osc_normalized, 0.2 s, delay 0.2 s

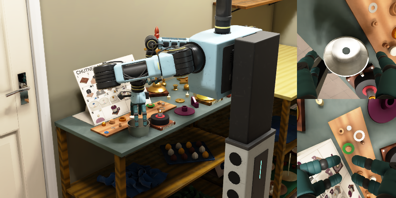R 549 -118 130, 0 0 -100, -92 38 0, 17, tips 19 -17 109, 19 16 109, -19 16 109, -19 -16 109. L 390 138 75, 0 -1 -100, 81 -58 0, 112, tips 18 66 131, 19 -65 131, -19 -66 131, -19 66 131. Base. Camera -919 1446 887, 64 -67 -36, -73 -69 -1

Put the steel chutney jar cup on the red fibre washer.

[0.000, 0.000, 0.000, 0.000, 0.000, 0.000, 0.71, 0.000, 0.000, 0.000, 0.000, 0.000, 0.000, 0.000, 0.000, 0.000, 0.000, 0.000, 0.000, -0.002, 0.002, -0.022, -0.001, 0.002, 0.014, -1.00, 0.000, 0.000, 0.000, 0.000, 0.000, 0.000, 0.000, 0.000, 0.000, 0.000, 0.000, 0.000, 0.000, 0.000, 0.000]
